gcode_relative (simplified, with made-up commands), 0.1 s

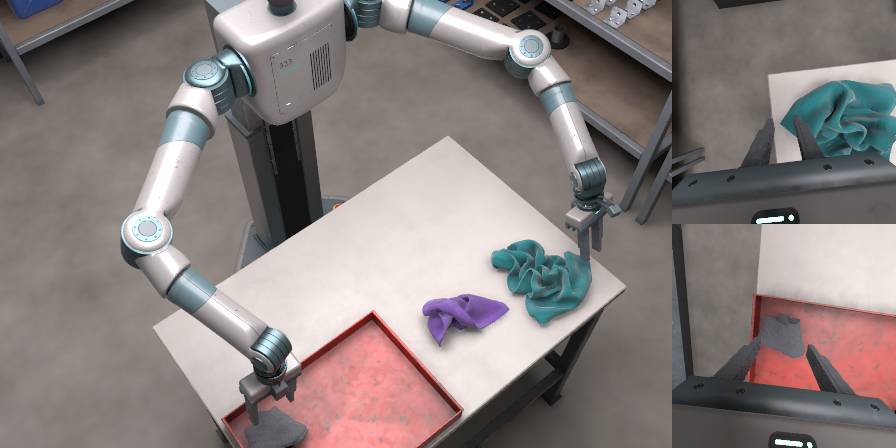R 669 -529 138, 0 -14 -99, 0 99 -14, 85. L 820 387 59, 32 0 -95, 3 -100 1, 37. Base. Camera 1274 -698 1690, -48 31 -82, 61 79 -6

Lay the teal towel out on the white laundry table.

T2 G91 G1 X1.2 Y0.3 Z-7.5 A0.1 B0.5 C2.4 S36.6
